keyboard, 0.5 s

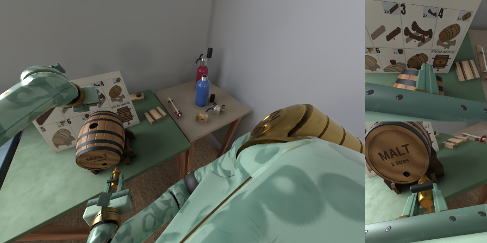R -238 461 149, -28 34 89, 96 4 29, 25. L -358 305 388, -23 73 64, 95 2 31, 0. Base. Head -48 47. Camera 1310, 0 73 69, 100 0 0

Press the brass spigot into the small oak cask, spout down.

R> a32 f4 s21 i5 x10
